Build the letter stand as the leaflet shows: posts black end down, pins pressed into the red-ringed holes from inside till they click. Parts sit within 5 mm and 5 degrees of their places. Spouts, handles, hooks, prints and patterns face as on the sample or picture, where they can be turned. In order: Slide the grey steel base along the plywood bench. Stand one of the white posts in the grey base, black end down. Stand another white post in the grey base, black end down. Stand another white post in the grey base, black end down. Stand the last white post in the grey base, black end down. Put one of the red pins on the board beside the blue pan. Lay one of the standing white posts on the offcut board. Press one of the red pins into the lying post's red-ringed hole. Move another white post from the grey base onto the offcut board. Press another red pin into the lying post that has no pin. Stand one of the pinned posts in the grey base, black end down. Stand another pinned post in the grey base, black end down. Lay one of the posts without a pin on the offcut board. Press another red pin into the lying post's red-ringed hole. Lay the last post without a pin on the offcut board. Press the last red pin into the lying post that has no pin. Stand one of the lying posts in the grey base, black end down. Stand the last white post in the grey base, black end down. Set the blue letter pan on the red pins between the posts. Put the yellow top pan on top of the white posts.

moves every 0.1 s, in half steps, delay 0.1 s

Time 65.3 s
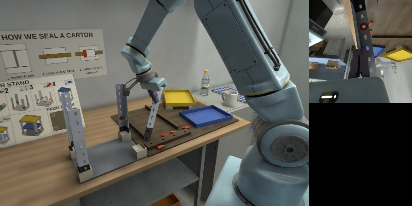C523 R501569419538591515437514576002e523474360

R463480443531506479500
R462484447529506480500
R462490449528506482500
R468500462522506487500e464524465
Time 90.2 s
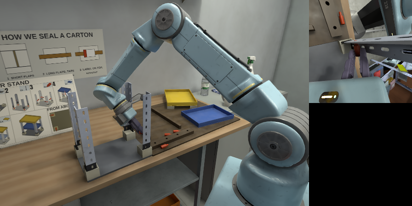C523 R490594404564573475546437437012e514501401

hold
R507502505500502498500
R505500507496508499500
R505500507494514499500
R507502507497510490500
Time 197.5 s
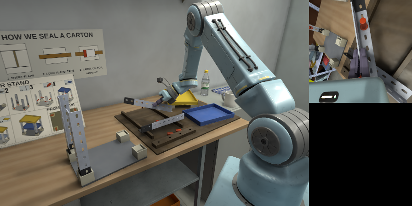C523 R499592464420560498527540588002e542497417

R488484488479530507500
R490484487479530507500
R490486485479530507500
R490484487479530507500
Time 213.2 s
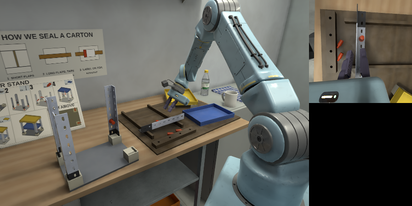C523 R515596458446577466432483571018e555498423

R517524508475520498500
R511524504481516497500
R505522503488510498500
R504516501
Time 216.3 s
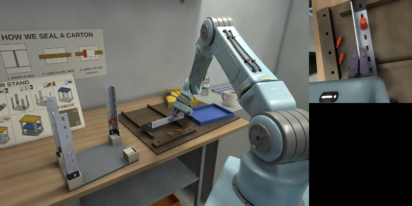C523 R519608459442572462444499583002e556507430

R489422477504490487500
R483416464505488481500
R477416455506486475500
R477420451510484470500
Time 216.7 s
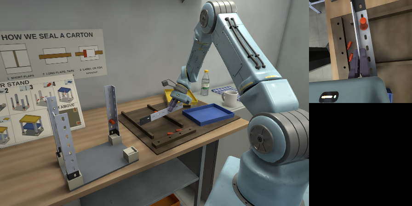C523 R517593454452578460439502579002e552494419

R474428449511484468500
R472430448513486468500
R472438449515488467500
R473444451517490467500
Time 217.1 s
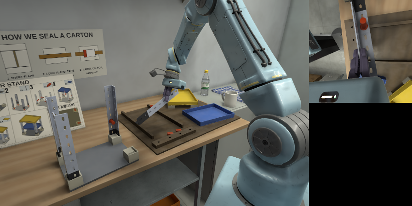C523 R511575442479591465432512572002e542479396

R471450452519492467500
R471454454520494469500
R471458454522496470500
R471464454524496472500
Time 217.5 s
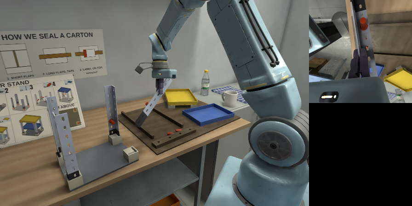C523 R505566433501597477431517570002e538474383

R471468452524496472500
R471474454524498472500
R469480454526498474500
R467484452529498476500
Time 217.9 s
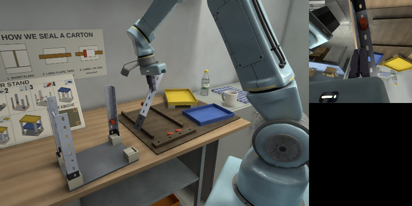C523 R498558422525597499434518573002e533471367

R466490450529500476500
R466496450529502476500
R464504449531502477500
R464510447531500479500
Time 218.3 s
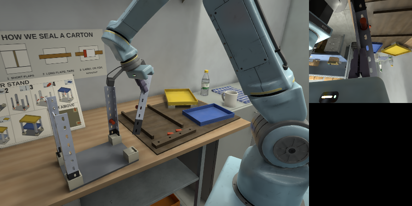C523 R492557412540590517436514576002e528472360

R464520449530500481500
R467528452530502483500
R472534460524502486500
R479536469519500489500
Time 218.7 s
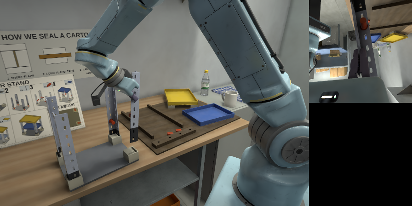C523 R484561401552577537438504579002e517478349

R487530484509500495500
R495520493
R500508498
hold
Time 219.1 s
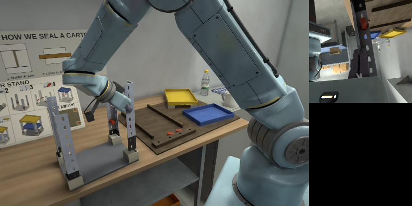C523 R481568397556571543439500579002e510483345

R500498500502500500500
hold
hold
R500504498
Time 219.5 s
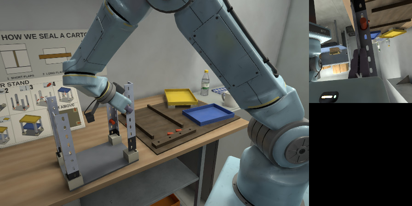C523 R481568397556571543439500579002e510483345

R500508498
R500514498
R500520500500502498500
R500520500
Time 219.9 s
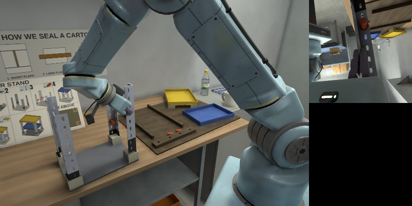C523 R481570396556571543439500579002e509483345

R500518500500500500500
R502520500
R502520500
R502518502
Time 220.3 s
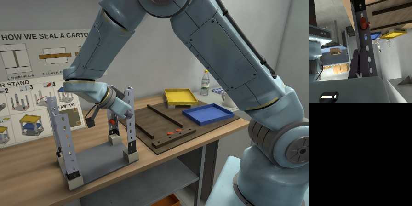C523 R480572396556570544439500579002e507485345

hold
hold
R502520502
R502528502
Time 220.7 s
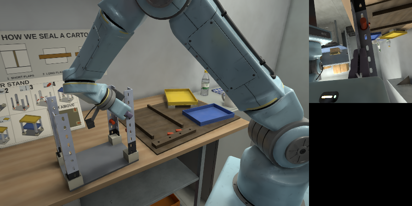C523 R480573396556570543439500579002e507486345

R504540501
R505546503498500502500
R505542503
R504534501
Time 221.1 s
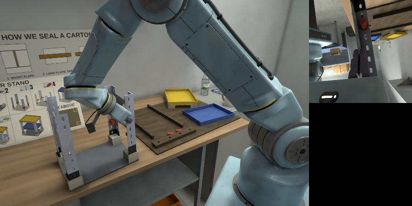C523 R480578396556570543439500579002e504488345

R502524502
R502520502
R502514502
R502506500
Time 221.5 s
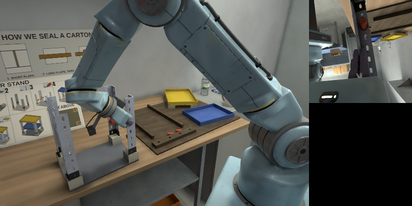C523 R481579396556570543439499580002e504488345

R502504500
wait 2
R500498500500500500500
hold
R498498500
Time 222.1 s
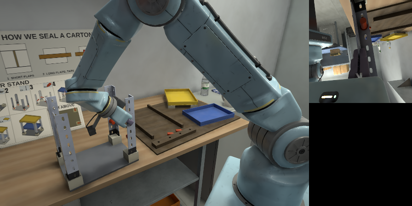C523 R481579396556571543439500579002e504488345

hold
R498500500500500500512
hold
hold
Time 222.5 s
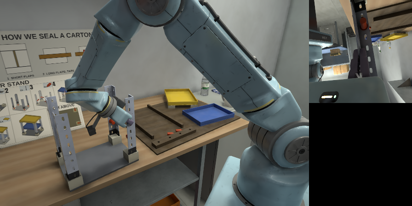C523 R480579396556571543439500580007e504488345

hold
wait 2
R500502500
R498502500
R487494496498498500503
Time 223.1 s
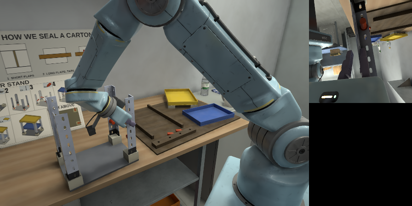C523 R480579396556571543439500579018e504488345

R472482490
R461464483496498501500
R453446483492496501500
R454430491486492502500
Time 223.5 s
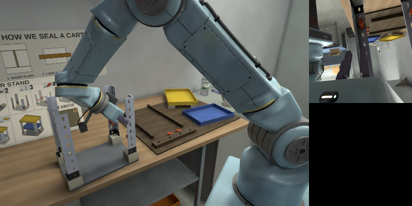C523 R474573394555572542438502578021e504488344

R460424500481486505500
R464426505477480507500
R470434504475478508500
R473446506477474507500
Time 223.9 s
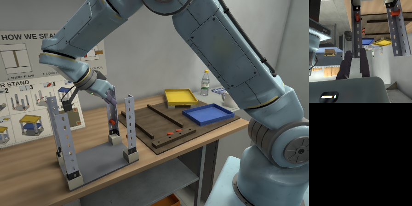C523 R465557394547580537429510569021e509484347

R477458507479470507500
R481466507481470509500
R482470505483468509500
R484476504485466508500
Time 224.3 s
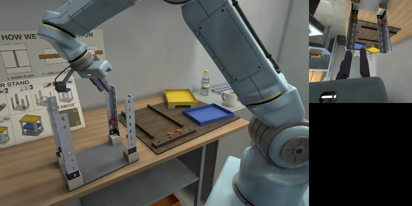C523 R460548395535588533415515550021e514480351

R482480505487466508500
R483484507489466508500
R485486506489464508500
R486488504491464507500
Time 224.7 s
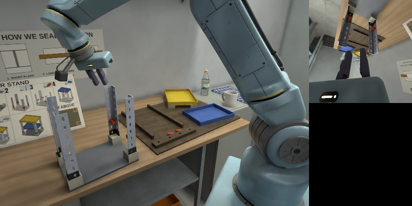C523 R456543396519593531403513521021e521476354

R486490504493464507500
R484494504493464507500
R484494504493464507500
R484496504495464507500
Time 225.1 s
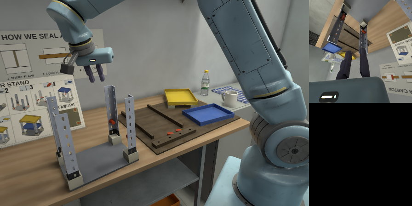C523 R453542397506595530401509493021e524474356

R484498504497462505500
R486498504497462505500
R484500504497464507500
R484502504499462506500
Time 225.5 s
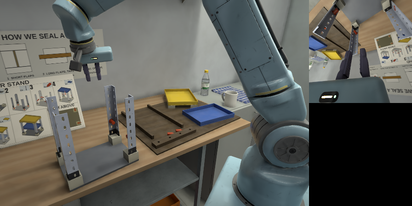C523 R450541398496596528405505468021e526473358

R484504504499464504500
R484506502499464504500
R484506504499462506500
R484508504499462506500
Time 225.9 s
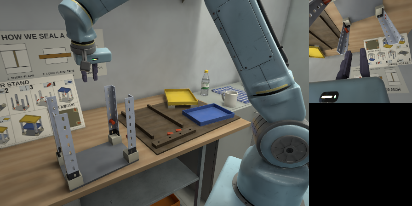C523 R446542399483596524420501440021e529472361

R484510504501464506500
R484510502501464506500
R484510502501464506500
R484514502501462506500
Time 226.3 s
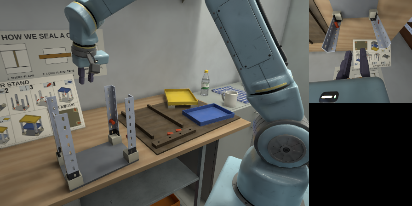C523 R443544399475595519437499422021e529472364

R482518503501462506500
R482518503501464506500
R482518503501464506500
R482518503501464506500
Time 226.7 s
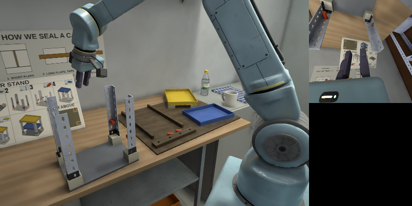C523 R439548400467594512461498408021e529473369

R482522505501462508500
R482524505501462508500
R482524503499464508500
R478528501499464508500
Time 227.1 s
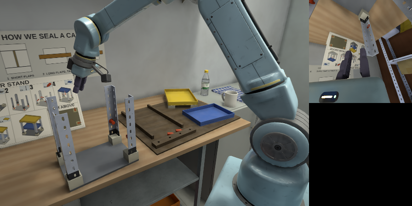C523 R435553401459591500492497400021e528477379

R478530503499464510500
R478532503499464510500
R480534503499464510500
R478536501499464510500
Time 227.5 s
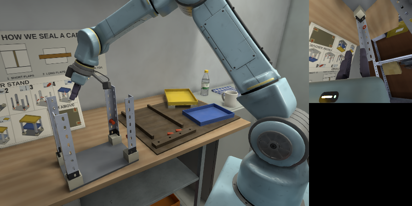C523 R430561401455588488520498402021e526484390

R476540502500464512500
R476544502498464512500
R476544502498466512500
R473542498496470515500
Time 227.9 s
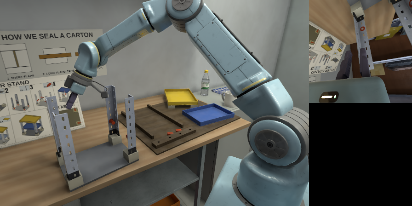C523 R425568401452585477543499410021e524492400

R471536492493476519500
R470526488489484520500
R474516488489492520500
R480510487490496516500
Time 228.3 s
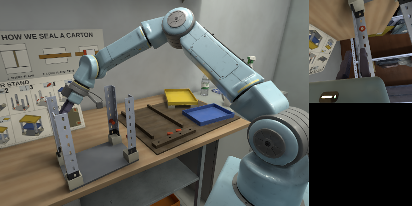C523 R419575400446576464557501418021e521505411

R489506492493500509500
R495502497497502505500
R498500498
hold
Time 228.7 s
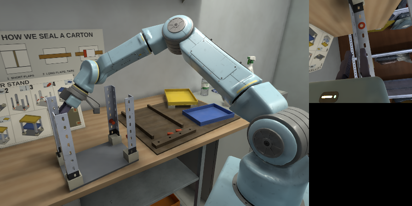C523 R417576398441571461557502418021e521510415

hold
R498502498500496500500
R494506499500494500500
R490510498498494500500
R488512498498494500500
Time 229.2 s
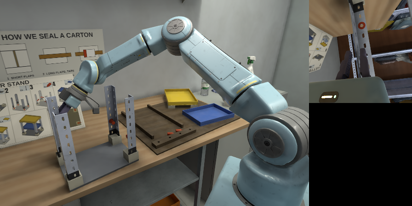C523 R416577398443571459559502420021e520512416

R490508499500496502500
R494504501
hold
hold
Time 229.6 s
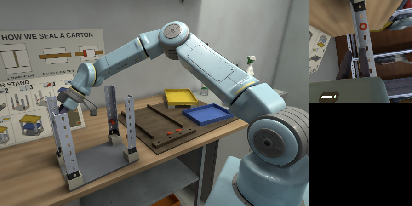C523 R414579398443570457561502421021e519514416

R500502500
hold
R500500500500500500479
hold
hold
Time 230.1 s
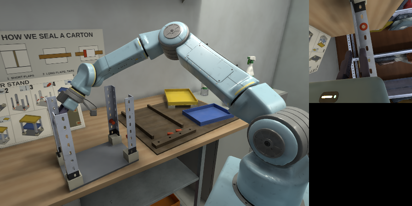C523 R414579398443570457561502421016e518514416

hold
hold
hold
R500498500
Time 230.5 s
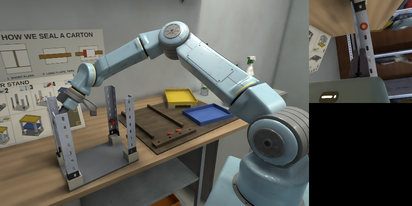C523 R414579398443570458561502421002e519514416

R500494500
R500488500
R500484498500500498500
R500480500
R502478500
